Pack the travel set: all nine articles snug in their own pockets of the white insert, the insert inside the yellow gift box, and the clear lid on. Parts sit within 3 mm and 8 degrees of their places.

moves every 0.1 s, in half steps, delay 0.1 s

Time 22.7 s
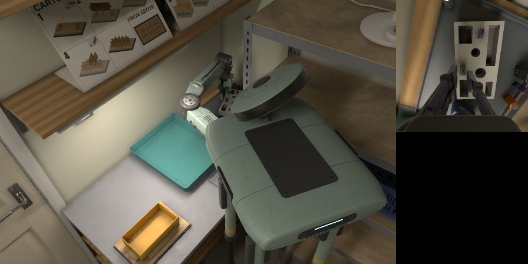C545 R508800619503600509593501463023e465743533

R423494437498526504500
R421496428496528503500e445496425
R443498420496528503500
R476500409496528503500
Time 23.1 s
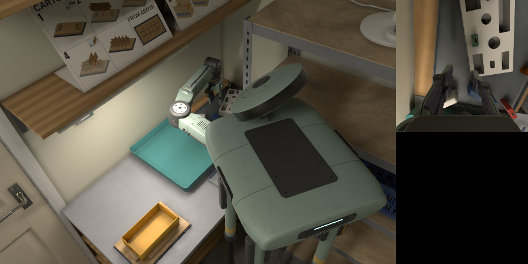C545 R493799606502600507585502447039e454742520

R519502412496528503500
R560502429495528502500e491492478
R590502450495528502500e511486514
R603504464495528502500e521488534
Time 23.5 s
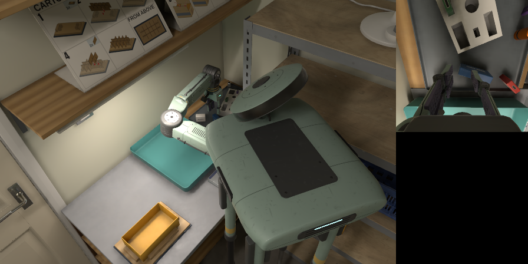C545 R495799589501600506572503431039e448741508

R605504474495528502500e528496549
R610504479495528502500e535494556
R604504485497526501500e539496558
R595504490497524501500e539496554
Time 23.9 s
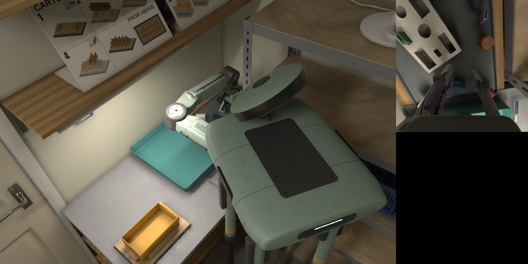C545 R517800583500600502556502417039e453739517

R575504491498520499500
R554504494498514499500
R532502497498510499500
R515502501
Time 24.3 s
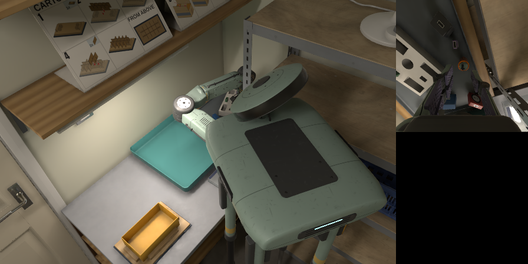C545 R534800581500600501543501410039e461739527

hold
R500502500
hold
hold
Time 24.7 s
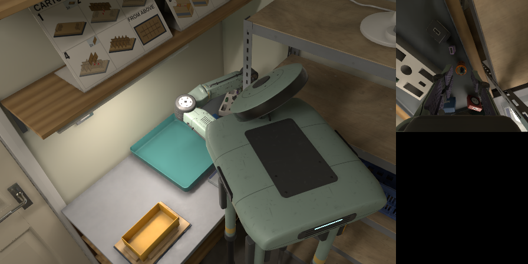C545 R536801581500600500542500409039e462740529

hold
R501512503
R502524505
R500532504
R499528502500500500482
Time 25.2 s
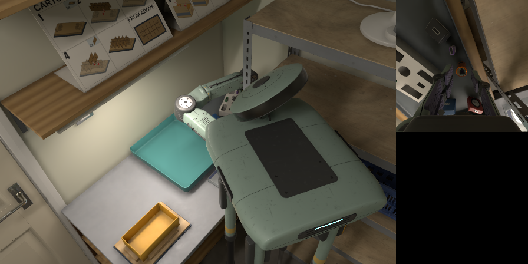C545 R536803581500600500542500409039e462741529

R500520500
hold
hold
hold
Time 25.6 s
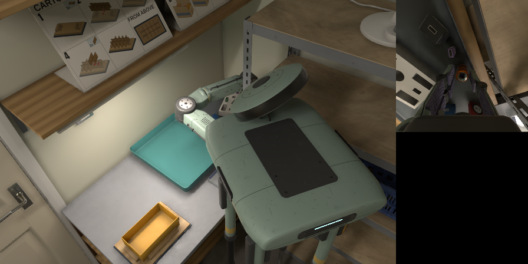C545 R536808582500600500542500409028e462744530

R500500500
hold
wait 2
R500480500e502484496
R500460500e503474495
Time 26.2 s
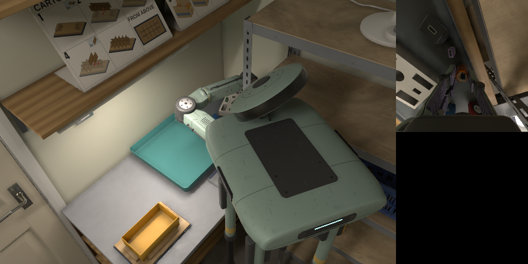C545 R536808582500600500542500409025e462743530

R500442500e503470493
R496438500e503472493
R482454500500504500500e493482486
R460476501500508500500e481494475
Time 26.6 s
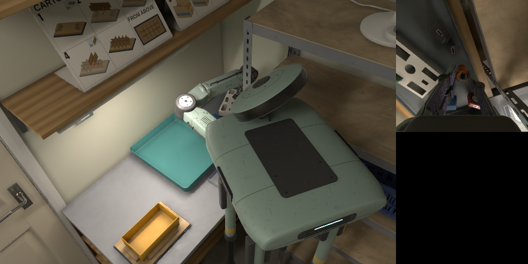C545 R535797582500600501541500409025e462738528

R434488504500512500500e467506462
R413490506500516500500e460510453
R404494508500518500500e461512451
R400496510499518502500e466514455
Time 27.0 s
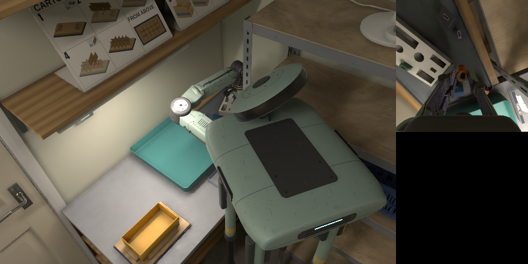C545 R523793582500600501534501406025e456738521

R401498518499518502500e473514463
R406498526499518502500e479512470
R418498543500518500500e494512495
R442500561500518500500e509512522
